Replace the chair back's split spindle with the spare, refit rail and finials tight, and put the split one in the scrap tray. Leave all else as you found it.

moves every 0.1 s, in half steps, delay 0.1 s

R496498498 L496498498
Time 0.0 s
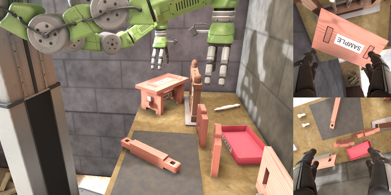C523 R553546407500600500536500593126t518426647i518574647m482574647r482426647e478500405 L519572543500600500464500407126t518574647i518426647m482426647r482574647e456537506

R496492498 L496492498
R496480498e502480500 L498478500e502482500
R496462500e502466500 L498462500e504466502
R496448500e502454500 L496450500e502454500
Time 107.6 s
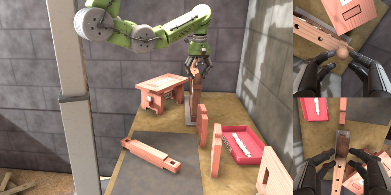C523 R557572491500600500403500476034t518475646i518526646m482524647r482475647e493525450 L571572555500600500447500585034t518525646i518475647m482475647r482525647e498532545

R481500488500378500500e495508496 L483500512502378501500e490500503
R484500485500378500500e495508496 L481498508500378500500e489498501
R487500485500378500500e494534495 L481498505500378500500e484498500
R491498483500378500500e498536496 L480500500500378500500e484496498
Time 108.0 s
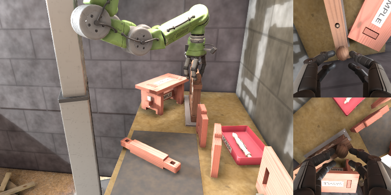C523 R554572488500600500456500410034t518475646i518526646m482524647r482475647e490528449 L568572557500600500401500514034t518525646i518475647m482475647r482525647e495532545

R495500484500384500500e498522496 L481500498500384500500e487498497
R497498488500424500500e500502497 L487496497500426500500
Re500500500 L493498499500470500500
L498498499
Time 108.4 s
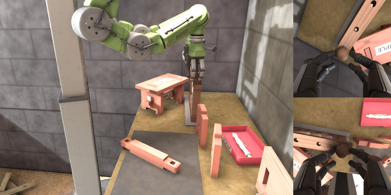C523 R553572486500600500509500400034t518475646i518526646m482524647r482475647e490531448 L565572557500600500408500460034t518525646i518475647m482475647r482525647e492532545

R500498500500500500500
hold
hold
R496500499500502500500t500502500i500498500m500497500r500503500 L497498498500502500500t500497500i500503500m500503500r500497500
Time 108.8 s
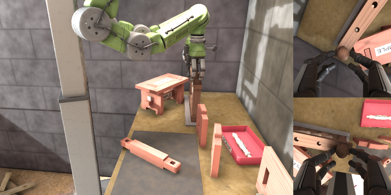C523 R554572486500600500509500400034t518475646i518526646m482524647r482475647e490531448 L566572557500600500408500460034t518525646i518475647m482475647r482525647e493532545

Rt500504500i500492500m500495500r500505500 Lt500495500i500505500m500505500r500495500
R496500499500502500500t500504500i500496500 L497500500500502500500i500505500m500505500
R497500500500504500500t500499500i500499500m500495500r500505500 L499500502500504500500t500501500i500505500m500505500r500495500
Rt500499500i500501500m500495500r500505500 Lt500501500i500500499m500505500r500495500
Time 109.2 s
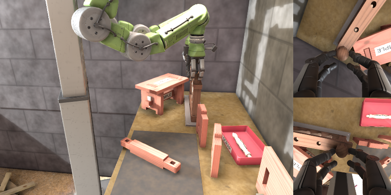C523 R553572486500600500507500400030t518477647i518523647m482520647r482480647e490531448 L565572557500600500408500462029t518523647i518478647m482480647r482520647e493532545

R499500502500510500500t500509497i500488496m500489496r500511496 L500498500500510500500t500490497i500513496m500512496r500489496
R499498507500548500500t500526489i500465483m500468483r500532483 L504498501500548500500t500472488i500535483m500533483r500468483
R500498513500590500500t500538478i500449465m500455466r500545466 L512498501500590500500t500460477i500551465m500546465r500454466
R503498515501614498500t500541474i500446459m500460466r500540466e514512511 L516498500501614498500t500460475i500552462m500538469
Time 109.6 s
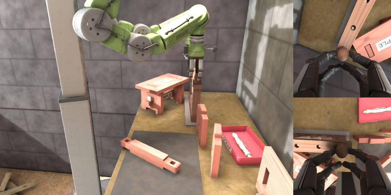C523 R553573487499600500475500403025t518479646i518521646m482505640r482495640e491533449 L567573557499600500400499493025t519521646i518480646m482495641r482505641e494531545

R506496515500618497500t500541474m500463469r500538469e513500510 L515496497501618498500m500535472r500465473e507486501
R510496513498618499500i500446459m500463470r500537471 L515496494500618500500t500459474i500553459m500536470r500464470e511474499
R513496510500616500500 L513496490500616500500e511468499
R515496507501618498500t501540475 L513496487498616499500
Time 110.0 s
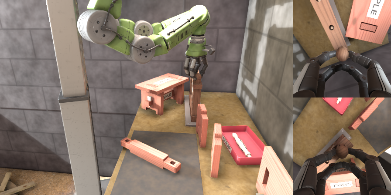C523 R556573490499600500411500454025t518480645i518521646m482504640r482495640e494535451 L570573556499600500428499570024t519520646i518480646m482496640r482505640e495526544

R515496504501618498500 L510494485498618499500
R516496500500618500500 L505496484500618500500
R515496497500618500500 L502496481500618500500
R513496493498618499500 L498494480500618500500
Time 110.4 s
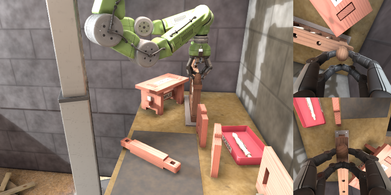C523 R559573490500600501406500535025t518480645i518521646m482504640r482495640e498538453 L571573553500600500504500600024t519520646i518480646m482496640r482505640e495522543

R511496489498618499500 L494494482498618499500
R510496487500618500500 L490496484498618499500
R507496485500616500500 L487496485500618500500e491496495
R504496482500616500500 L484496488501616498500e491504495
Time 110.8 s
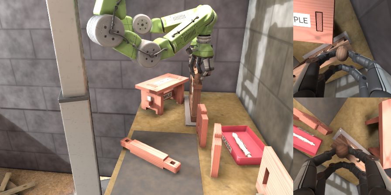C523 R562573488500600500464500593025t519480645i518520646m482504640r482495640e499539453 L570573550500600500578500563024t519520646i518480646m482496640r482505640e493520542

R499496482499618502500 L483496492500616500500e490510497
R496496482499618502500 L481496495500618500500e488510499
R492496484500614500500 L481496498500616500500e488512499
R491496485500598500500 L483494502500598500500t499461475i501553459r500464471e490506500
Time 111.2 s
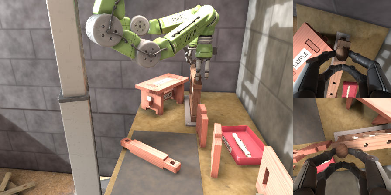C523 R562573484500600500544500590025t518480645i518520646m482504640r482495640e497538451 L566573549500600500599500486024t519520645i518480646m482496640r482505640e490522542

R492496491500580500500 L486494502500578500500e494506501
R491496493500568500500 L489496504500568500500e494504501
R491494493500564500500 L489496504500566500500e496506502
R489496494500564500500 L491494505500566500500e496500502
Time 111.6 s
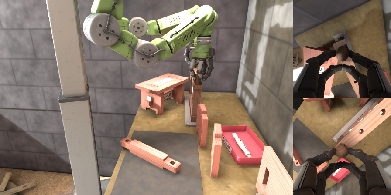C523 R560573482500600500583500556025t518480645i518520646m482504640r482495640e496538450 L564573550499600500579500439024t519520645i518480646m482496640r482504640e489523542

R491496495500562500500 L491496505501562498500e496500502
R492496497500540500500 L495496503501540498500e497500500
Lt498461475i501553459
R498496499502504501500 L497494500i501553459
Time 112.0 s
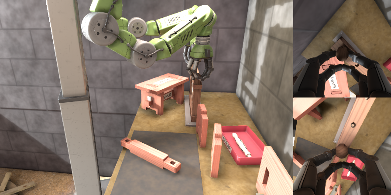C523 R559573482500600499595500530024t518480645i518520646m482504640r482495640e494538450 L564573550500600500559500419024t520520645i518480646m482496640r482504640e488523542

Li502553459
Li502553459
Rt501532483i500455473m500470479r500530479 Lt499469483i502544472m500529479r500471479
Rt500512496i500482494m500488494r500512494 L496494499498504499500t500488496i501517494m500511495r500489495
R498494499500504500500t500499500i500500501m500500501r500500501 Lt500501500i500500501m500500501r500500501
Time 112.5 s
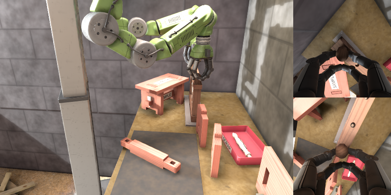C523 R559573482500600500595500530025t518480645i518520646m482504641r482495641e494538450 L564573550499600500559500419024t519520646i518480646m482495641r482505640e488523542

Rt500499500i500501500m500501500r500499500 L498496499501504498500t500501500i500499500m500499500r500501500
R497498498500502500500t500499499i500501499m500501499r500499499e500490500 Lt500501499i500499499m500499499r500501499
R497500498500500500500t500499499i500502499m500501499r500499499 L497498498500500500500t500501499i500499499m500499499r500501499
R497498500t500496500i500505500m500507501r500493501 L496496499t500505500i500496499m500493501r500508501
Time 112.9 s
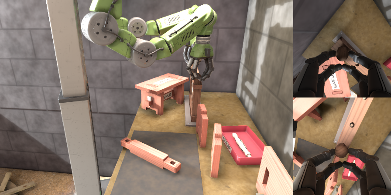C523 R559572482500600500596500529031t517476646i518523646m482507641r482493641e494536450 L564573550500600500557500418030t519523646i518477647m482493641r482507641e488523542

R497486500501500498500t501488501i500512500m500520504r500480504 L497486500501500496500t499513501i500489500m500480504r500520504
R497472500502498497500t501483501i500517500m500527505r500473505 L497468500502500491500t499517501i500484500m500473505r500527505e491506498
R498456499503496492500m500526504r500474504 L494452498501496488500t499515501i500486501m500474504r500525504e486512499
R498448499503492492500t500493500i500508500m500517502e498490499 L487444497501490486500t500507500i500491500r500517502e481514498
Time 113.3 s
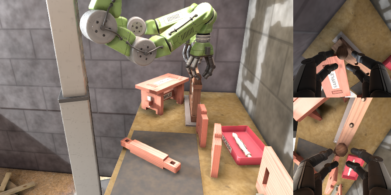C523 R559569482501600501595498530057t518463647i518535646m482527646r482473646e494534449 L564568551504600500558498418056t518537647i518465646m482473646r482527645e486524542

R502440501503480490500t500499500m500509500r500491500e500490500 L475436496499478482500t500501500m500491500e467514497
R505440504503468490500m500504500r500496500 L465438496498468480500t500499500i500499500r500504500e460518496
R506450505502468491500e503480502 L467450497497468485500r500502500e465514496
R505466504501476493500 L474468497497476490500m500499500
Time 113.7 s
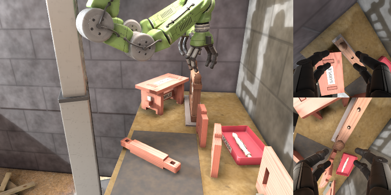C523 R560557483509600504589490545065t518459647i518540646m482539646r482460646e493529449 L559556550517598501570489429065t518541647i518459647m482460646r482539647e478527541

R504482501501486496500m500501500r500499500 L486484499498486496500r500501500
L496492499500494497500
R500498500500498500500 L498498499
hold
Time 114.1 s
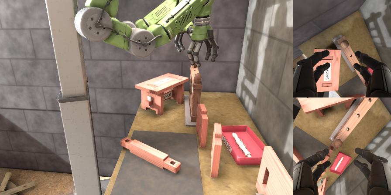C523 R561554483511599506584488552065t518460647i518540646m482540647r482460646e494528449 L557553550521598502575485436065t518540647i518460647m482460646r482540647e476528541

L496498499
hold
hold
R498500499
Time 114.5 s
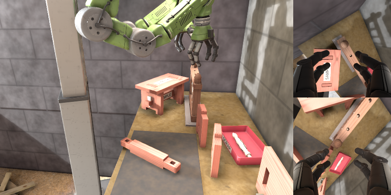C523 R561554483511599506584488553065t518460647i518540646m482540647r482460646e494528449 L556553550521598502575485436065t518540647i518460647m482460646r482540647e476528541

hold
hold
hold
hold
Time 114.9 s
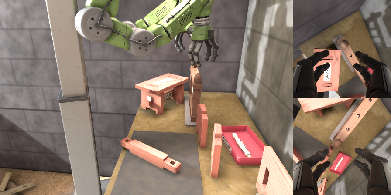C523 R561554483511599506584488553065t518460647i518540646m482540647r482460646e494528449 L557553550521598502575485436065t518540647i518460647m482460646r482540647e476528541

hold
hold
hold
hold
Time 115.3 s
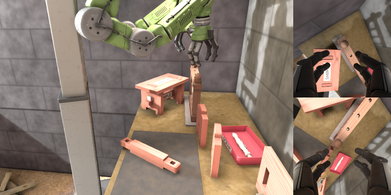C523 R561554483511599506584488553065t518460647i518540646m482540647r482460646e494528449 L556553550521598502575485436065t518540647i518460647m482460646r482540647e476528541

hold
hold
hold
hold
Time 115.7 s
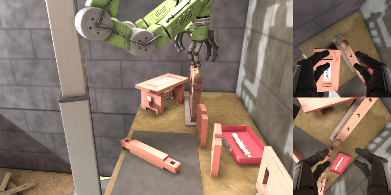C523 R561554483511599506584488553065t518460647i518540646m482540647r482460646e494528449 L556553550521598502575485436065t518540647i518460647m482460646r482540647e476528541

done
